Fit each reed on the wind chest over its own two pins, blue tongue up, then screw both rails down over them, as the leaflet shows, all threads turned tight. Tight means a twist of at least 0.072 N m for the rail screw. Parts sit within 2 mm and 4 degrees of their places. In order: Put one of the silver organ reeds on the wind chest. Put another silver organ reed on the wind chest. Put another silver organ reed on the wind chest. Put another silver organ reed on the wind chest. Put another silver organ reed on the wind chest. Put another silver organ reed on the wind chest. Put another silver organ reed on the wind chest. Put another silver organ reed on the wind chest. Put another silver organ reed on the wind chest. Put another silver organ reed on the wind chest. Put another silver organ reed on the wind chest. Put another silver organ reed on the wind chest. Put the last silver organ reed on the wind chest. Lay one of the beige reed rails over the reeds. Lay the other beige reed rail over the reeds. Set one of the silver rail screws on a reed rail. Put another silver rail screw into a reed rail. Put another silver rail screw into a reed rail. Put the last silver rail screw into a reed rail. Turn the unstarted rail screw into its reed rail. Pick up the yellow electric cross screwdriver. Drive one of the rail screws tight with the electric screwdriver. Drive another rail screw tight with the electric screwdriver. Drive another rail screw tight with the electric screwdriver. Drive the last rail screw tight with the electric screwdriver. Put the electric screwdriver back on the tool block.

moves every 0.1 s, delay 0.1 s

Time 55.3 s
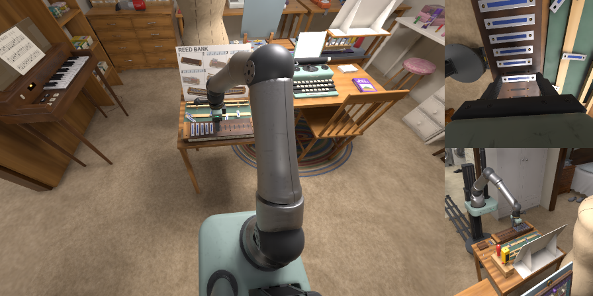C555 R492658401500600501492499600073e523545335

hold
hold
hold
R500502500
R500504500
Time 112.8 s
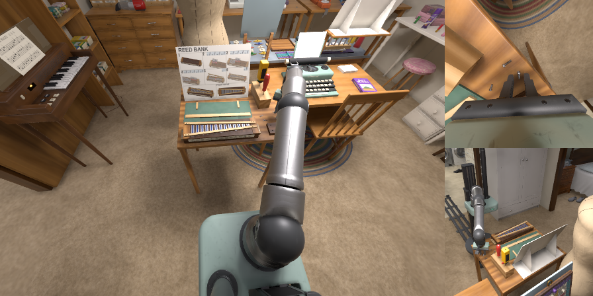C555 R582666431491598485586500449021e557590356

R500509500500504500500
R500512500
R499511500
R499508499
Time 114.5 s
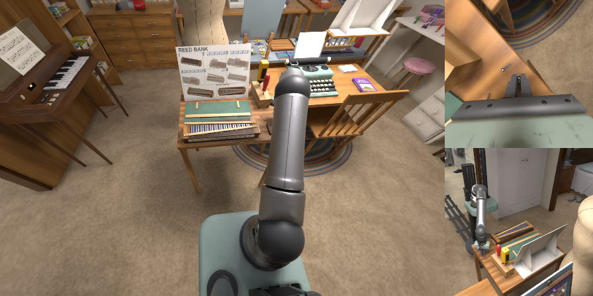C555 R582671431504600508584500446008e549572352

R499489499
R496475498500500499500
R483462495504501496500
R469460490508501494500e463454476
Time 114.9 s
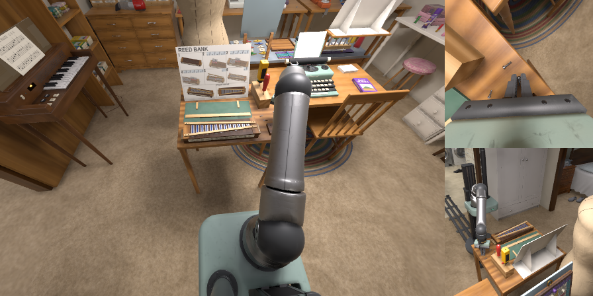C555 R581666431505600508584500446008e547568350

R456469485511501491500
R448483482513502489500
R445493481514502488500
R444497481514502489500
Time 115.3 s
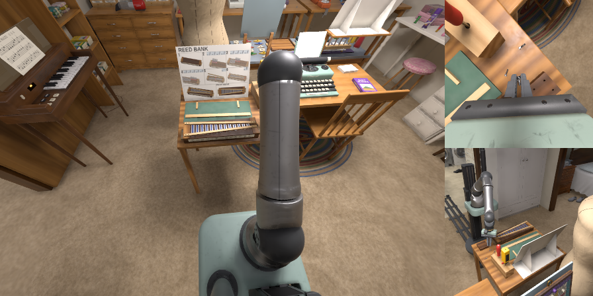C555 R563653425518596523583498444008e528549339

R445499481514502489500e432493471
R446499481514502489500e429502469
R446499482513501489500e425511466
R447499482513501489500e422521462
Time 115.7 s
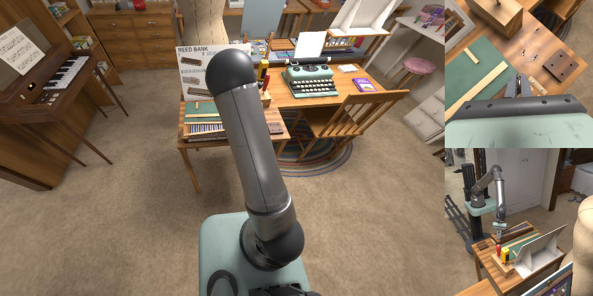C555 R539652417534584542581497442008e499544326

R447499482514502489500e419533455
R446498482514502489500
R444497481515501489500
R442497480516501489500
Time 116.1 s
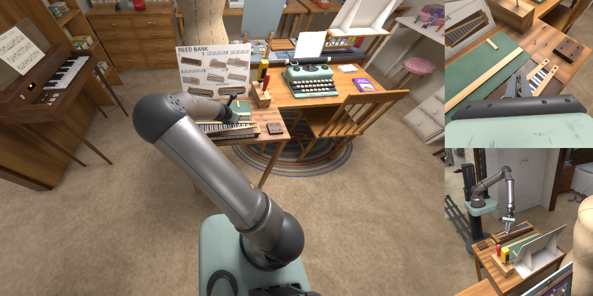C555 R513651408548565559579496439008e457564300

R441498479516501489500
R442498479515501489500
R442498479515501489500
R441499479515501489500
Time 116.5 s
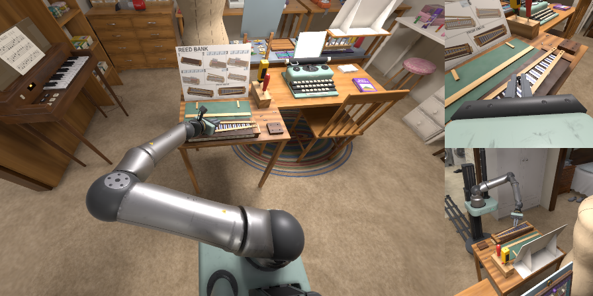C555 R487649399558541571578498438008e439592273

R443500479515501489500e493557460
R445501480515501490500
R455503483512501492500
R470507489508500494500
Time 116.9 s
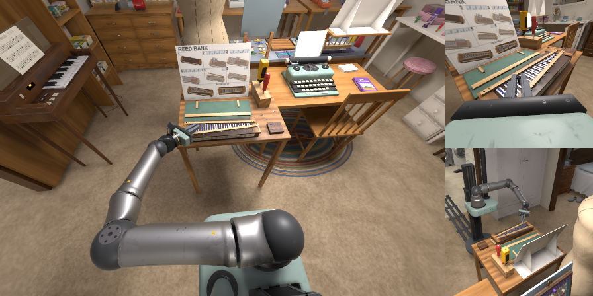C555 R465648391563518576577499436008e438609261

R485507495504500497500
R494503498
R500500500500500500500
hold
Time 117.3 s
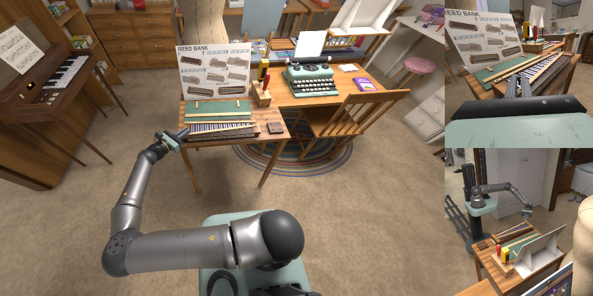C555 R456650388564508577577500436008e438618258

R500501500
R496500498
R489500496
R489501496
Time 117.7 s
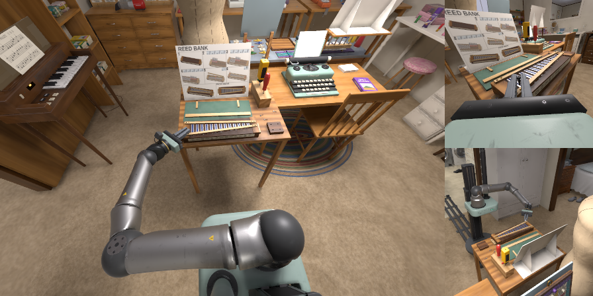C555 R456650387564508577577500436008e438618258

R494504498
R498505500
R500504500
R501504500
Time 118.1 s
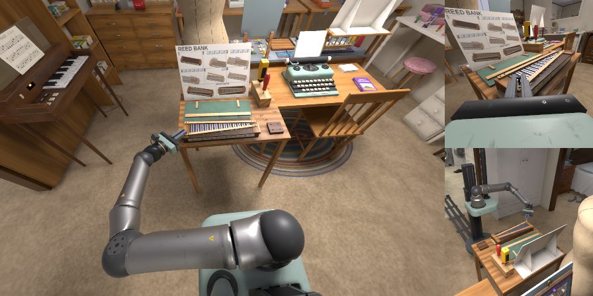C555 R453651386564508577577500436008e438619258

R500506500
R500505500
hold
hold
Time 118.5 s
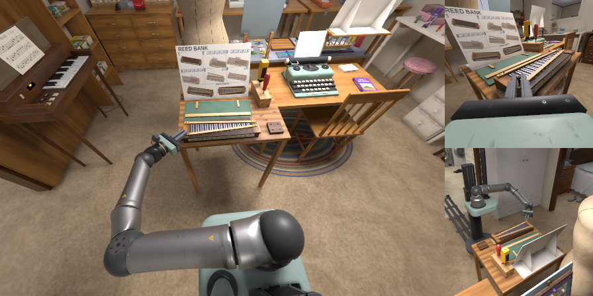C555 R453653386564508577577500436008e438620258

R500501500
R500498500
R500497501
R501498501
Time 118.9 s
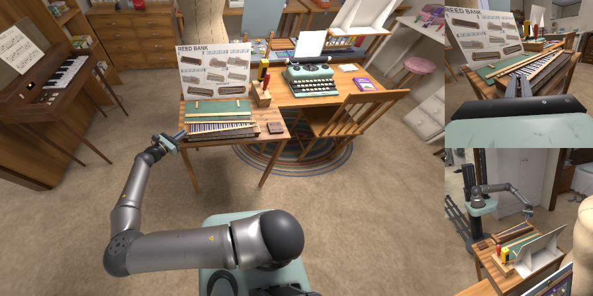C555 R453652386564508577577500436008e438620258

R501503501
R500505501
R500504500
hold
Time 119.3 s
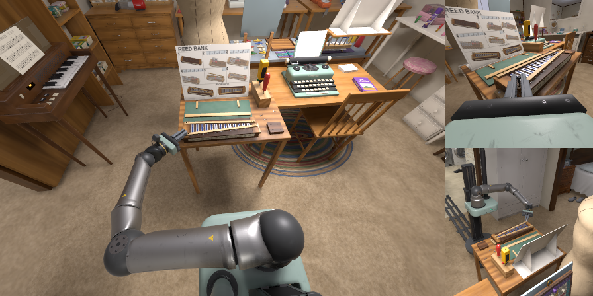C555 R453652387564508577577500436008e438620259

hold
R500501500
R500498500
R499498499
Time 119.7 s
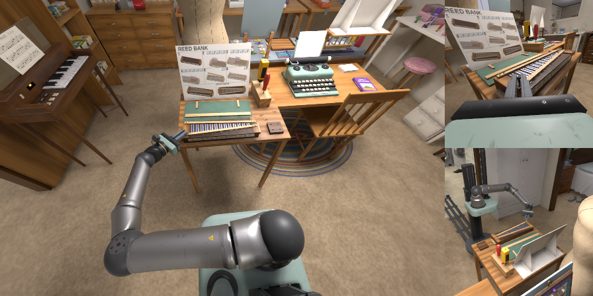C555 R453652387564508577577500436008e438620258

R498498498
R498502498
R499505499
hold
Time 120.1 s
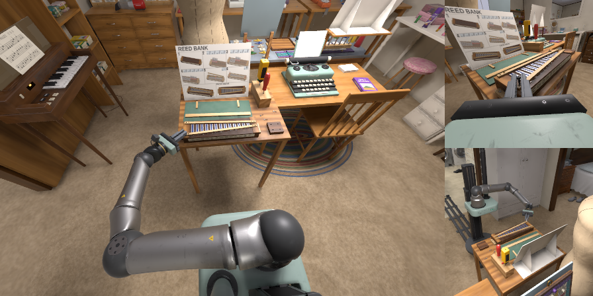C555 R452652386564508577577500436008e438619258

R500503500
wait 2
R500500500
R500498500
R500497501
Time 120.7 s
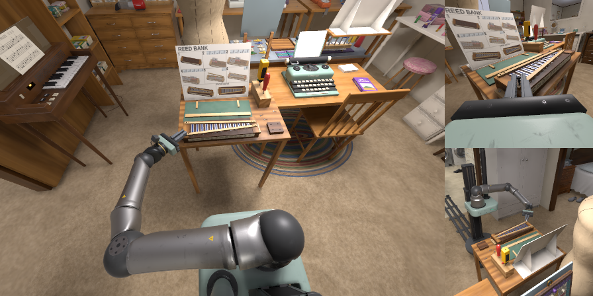C555 R452652386564508577577500436008e438620258

R500499502
R500503502
R500505501
R500504500
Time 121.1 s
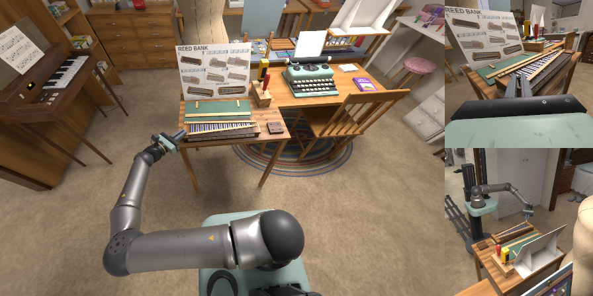C555 R452652386564509577577500436008e438619258

hold
hold
hold
R500502500
R500503500500500500510
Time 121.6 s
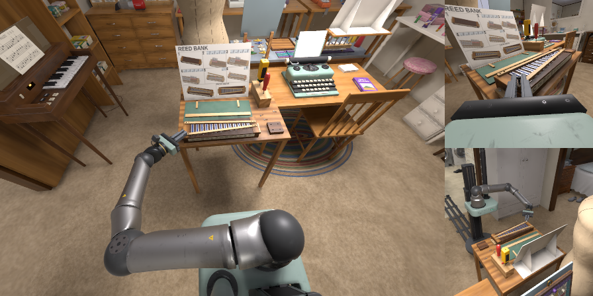C555 R452653387564509577577500436008e438620259

R500503500500500500507
hold
hold
R501498500
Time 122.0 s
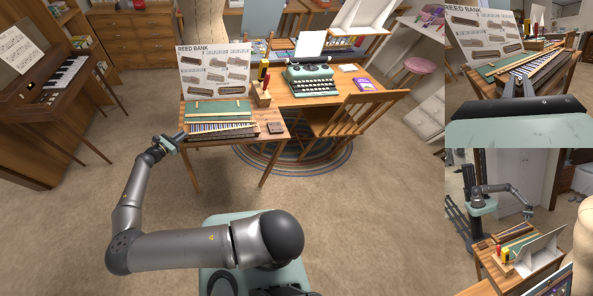C555 R452654386564509577577500436015e438621259

R503489501
R507480503498500502507
R523479511494501507500
R541483519491501512500
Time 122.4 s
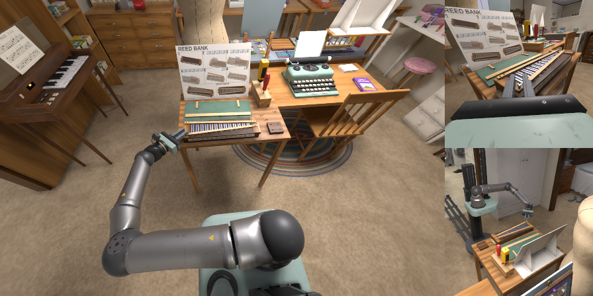C555 R454650387563510577577500436021e438617258

R551492524489502514500
R553500524488502515500
R554505524487502516500
R554506523487502516500
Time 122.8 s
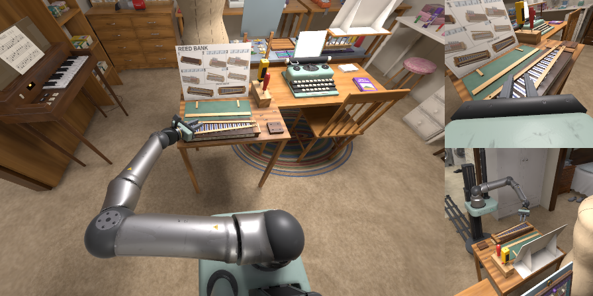C555 R474646397561534572575505434022e439595270

R554506523487503515500
R553506523487503515500
R553506523487504515500
R553505522487504515500
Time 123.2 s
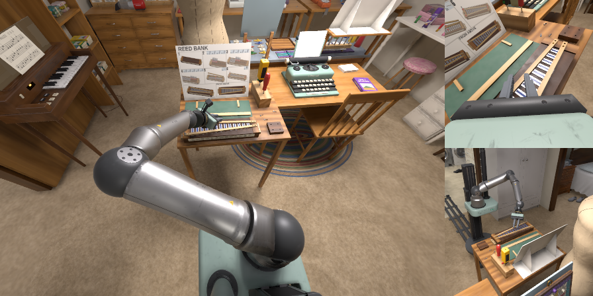C555 R498649407552561560570509429022e452568294

R552504522487504514500
R550504522487504514500
R549504521487504514500
R551503521487505514500
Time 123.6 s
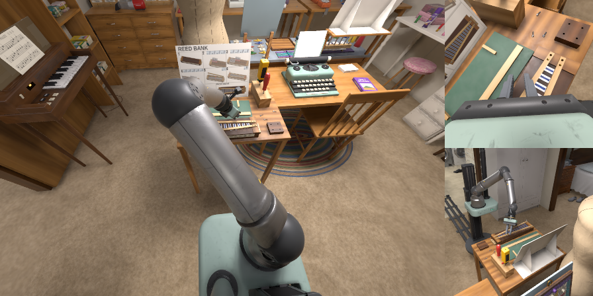C555 R521651416541581543563509423022e481551319

R552505522486505514500
R552508522486505513500
R549515520487505512500
R542524517488504511500
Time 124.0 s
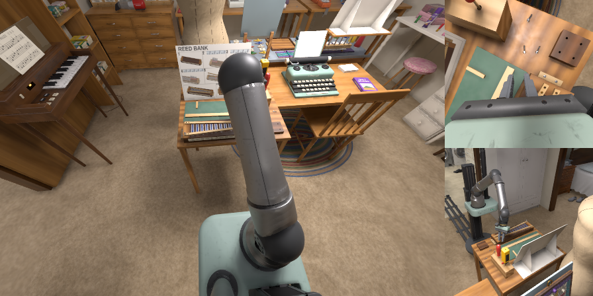C555 R543653426526594522556505417022e512550337

R530526511492503508500
R515523505496501504500
R503513502
R501506501
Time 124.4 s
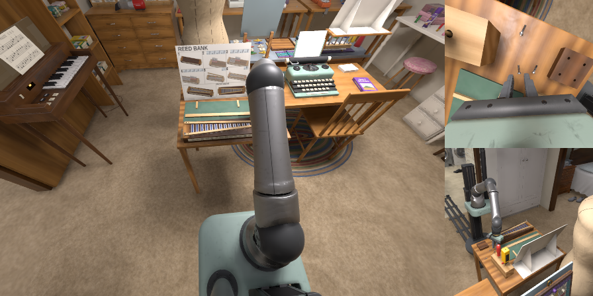C555 R556663431515598509552500415022e527562348

hold
hold
R500504500500501500496
R501509500
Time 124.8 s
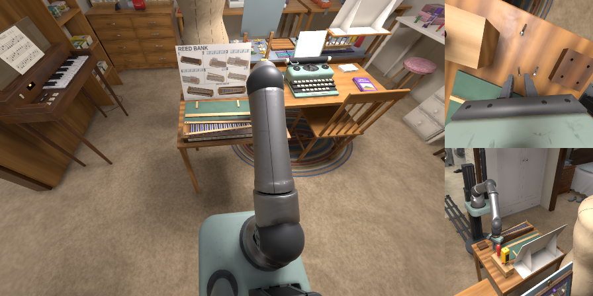C555 R556665431515599509552500415022e527563349

R501512500
R501511500
R501507501500501500500
R501504501500501500482
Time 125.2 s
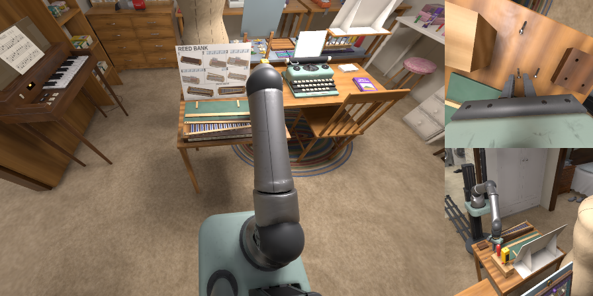C555 R557669431515599509551500414018e527566351

R500502500
hold
hold
R500501499499500501500
R500500499496500507500
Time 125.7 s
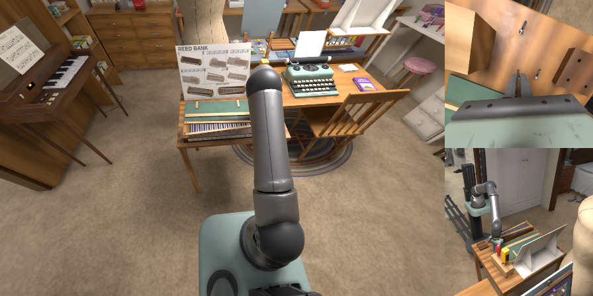C555 R557670431515599509551500414007e527566351

R500500500492500513500
R500501500491500515500
R499503500492500513500
R500503500496500508500
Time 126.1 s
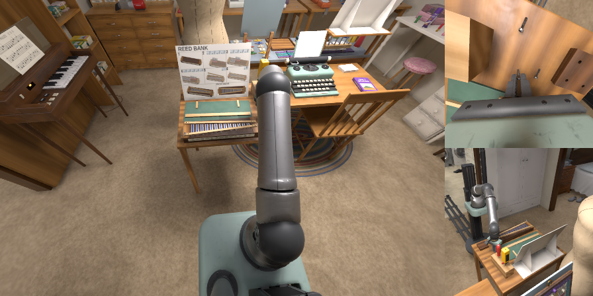C555 R557669431500600500551500414007e536571353

R500502500
hold
hold
R497491499500497499500
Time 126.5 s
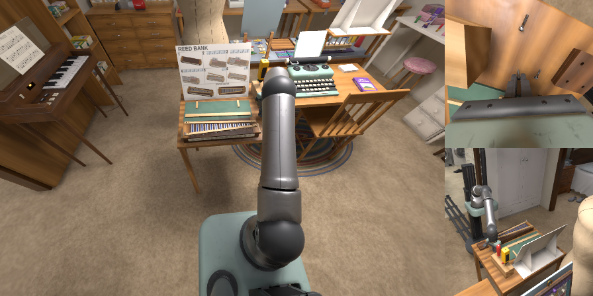C555 R557670431493600496551501414007e540573354

R492481497502492497500
R479477493506479492500
R465481490509467486500
R459484488508462483500
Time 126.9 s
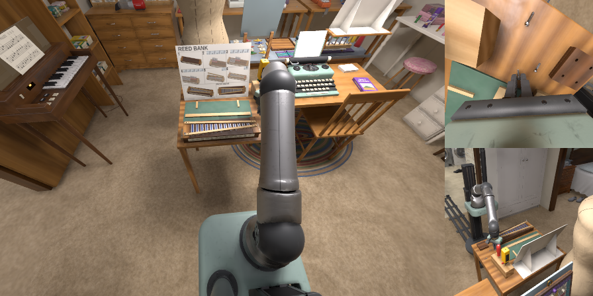C555 R552664429499600500564501423007e535565350

R461487487506462481500
R462489487504464480500
R461490488502465479500
R462490488499465477500
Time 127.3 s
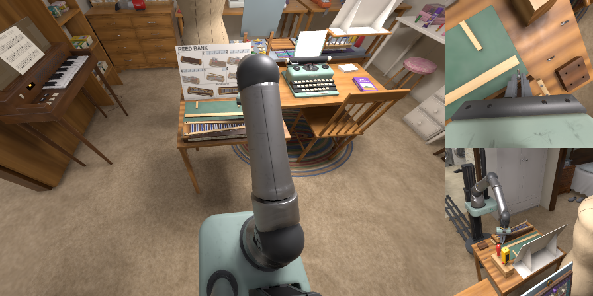C555 R535658424522596516594484469007e516552339

R462490488498466476500
R461490488496468475500
R462490488494469474500
R462489487492470472500
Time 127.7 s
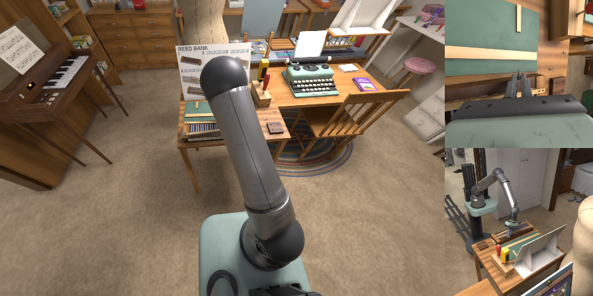C555 R516653418545584532581447525007e492549327

R462489487491472471500
R460489487490474470500
R461489487488476469500
R461489487486478468500
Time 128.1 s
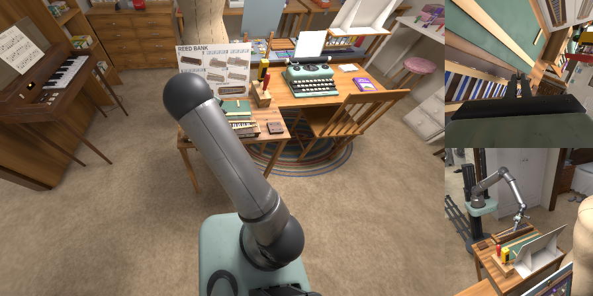C555 R501648413560568542541428557007e480552319

R461489487485479467500
R460488487484481467500
R460489486484484466500
R460493486483487465500
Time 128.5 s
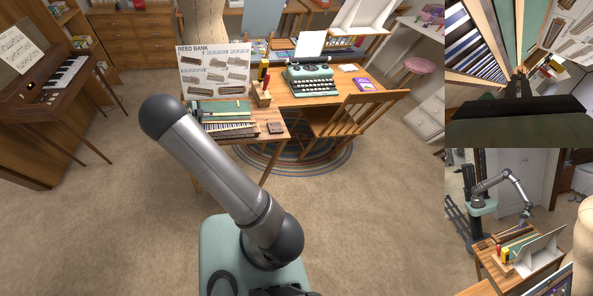C555 R481642407574542552478442579007e465562312

R460497486482489465500
R462507487481492466500
R465517488483494469500
R478523492489496479500
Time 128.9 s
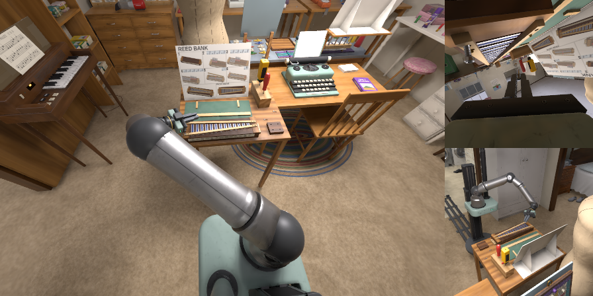C555 R466642402581519556448480583007e457573311

R490522496495499491500
R498513500498500497500
hold
hold
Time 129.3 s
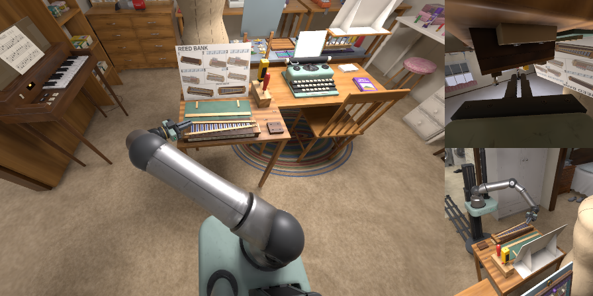C555 R459650399582509557443500582007e452586311

hold
R485501513
R472501523
R478503518
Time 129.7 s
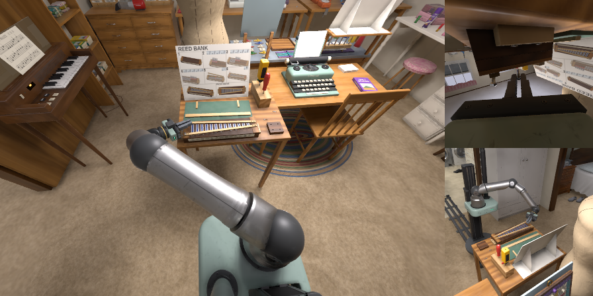C555 R457650402582509557443500582007e452588313

R491504508
R497504502
R499504501
R500505500
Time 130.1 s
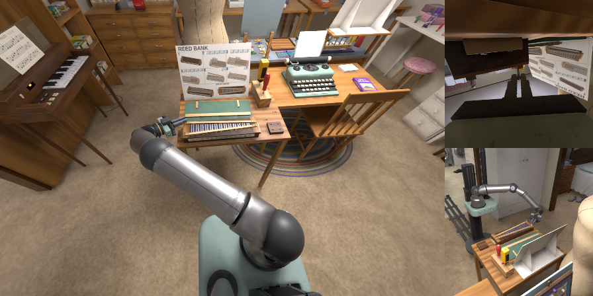C555 R451652407582509557443500582007e453597316

R500506500
R500504500
hold
hold
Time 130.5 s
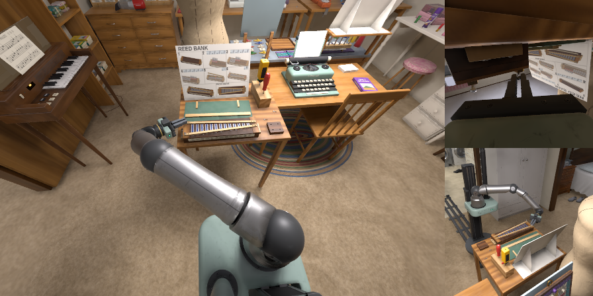C555 R451653407582509557443500582007e452598316

hold
R500502500
R500504500500500500510
R500503500500500500507
hold
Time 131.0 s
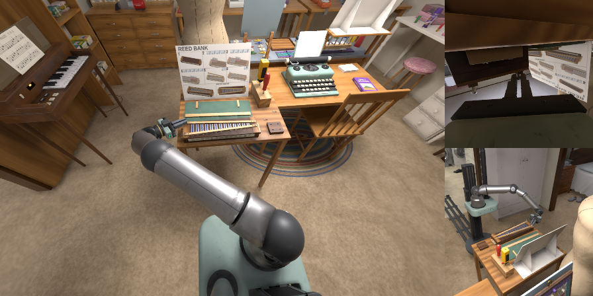C555 R451654407582509557443500582013e452599317

hold
R500498500
R502487500501500502500
R506476501504501505507
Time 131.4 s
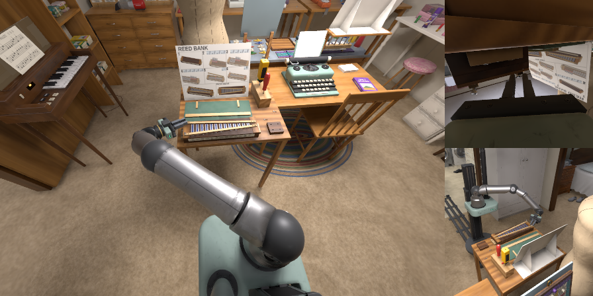C555 R451654407582509557443500582014e452599317

R519471503511503515500
R533474506518505526500
R541482507522508532500
R542494507522511533500
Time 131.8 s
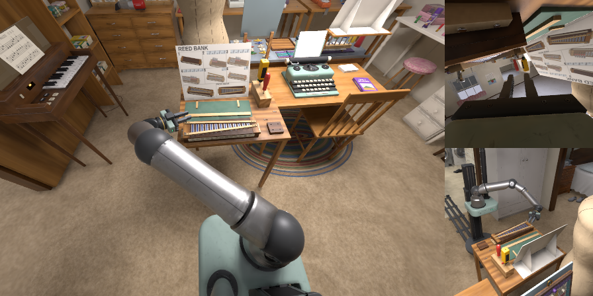C555 R459643408581518556449475582021e456582315

R542501507522513533500
R542504507522515532500
R541506506522517532500
R541506507521519531500
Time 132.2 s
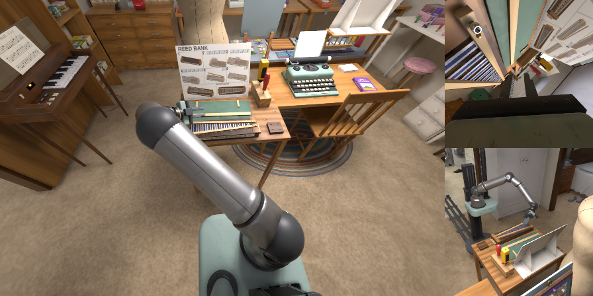C555 R478643411577539551488431571021e464566316

R541506506520521530500
R542506507519522530500
R541506506518524529500
R541505506517526528500
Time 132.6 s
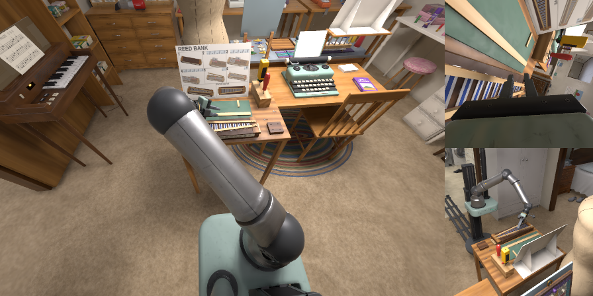C555 R496645414569558544542419541021e474557318

R540506506516527527500
R541505506515529526500
R541505506513531524500
R540505506512532523500
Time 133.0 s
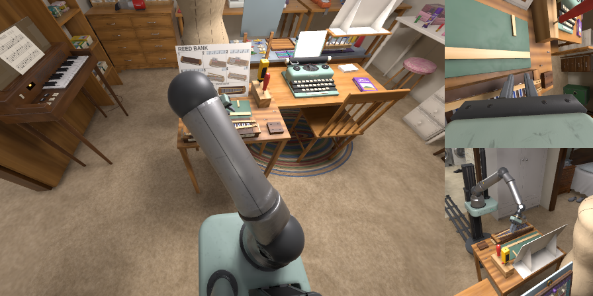C555 R514648416558574534580440496021e485551323

R540505506511533522500
R540505506510533521500
R540505506509535520500
R540505506507536519500
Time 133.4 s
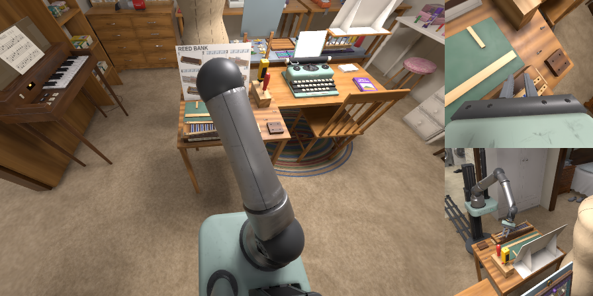C555 R532650419544587522580473446021e499549331

R540507506505537518500
R540510506504537516500
R539517505502537514500
R535523505500535513500
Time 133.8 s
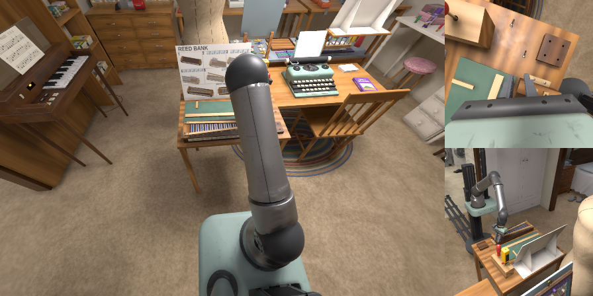C555 R549653422529595509541497409021e514553340

R525525503500524508500
R513522501500512504500
R503513500
R501505501500501500500
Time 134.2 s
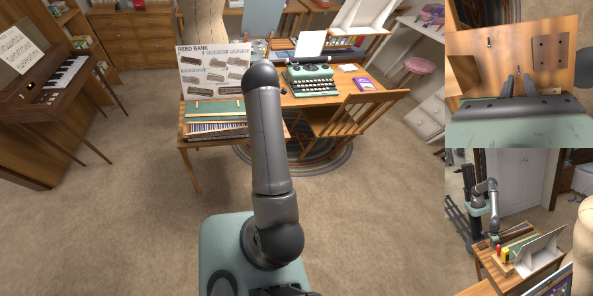C555 R561663423518598501505500400021e524562348

hold
hold
R501505499500499500496
R501509499
